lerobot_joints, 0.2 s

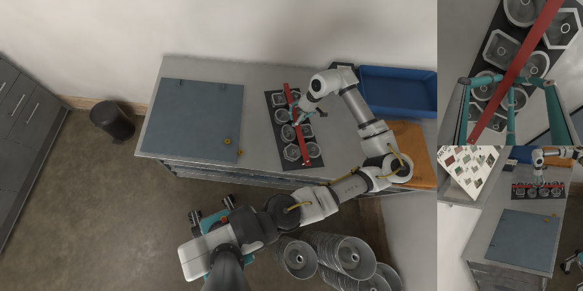R joints 89 97 -75 96 -89 97 106, 393 -566 62, 0 0 -100, 29 96 0, 25, tips 0 -25 199, 12 10 198, -13 10 198. Torso joints 274. Base. Camera 116 -34 913, 33 -13 -93, -38 -92 -1
{"j1.pos": 88.8, "j2.pos": 96.6, "j3.pos": -75.5, "j4.pos": 95.5, "j5.pos": -88.7, "j6.pos": 97.3, "j7.pos": 105.8, "grip.pos": 14, "thumb_x.pos": 0.0, "thumb_y.pos": -24.6, "thumb_z.pos": 199.0, "index_x.pos": 12.0, "index_y.pos": 10.0, "index_z.pos": 197.7, "middle_x.pos": -12.8, "middle_y.pos": 9.9, "middle_z.pos": 197.8, "t1.pos": 274.4, "forward.pos": 0.0, "left.pos": 0.0, "turn_left.pos": 0.0}

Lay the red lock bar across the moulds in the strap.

{"j1.pos": 88.6, "j2.pos": 96.7, "j3.pos": -75.7, "j4.pos": 95.7, "j5.pos": -88.8, "j6.pos": 96.9, "j7.pos": 105.9, "grip.pos": 6, "thumb_x.pos": 0.0, "thumb_y.pos": -14.8, "thumb_z.pos": 196.5, "index_x.pos": 8.4, "index_y.pos": 4.8, "index_z.pos": 195.9, "middle_x.pos": -9.6, "middle_y.pos": 3.3, "middle_z.pos": 195.8, "t1.pos": 274.5, "forward.pos": 0.0, "left.pos": -0.1, "turn_left.pos": 0.0}
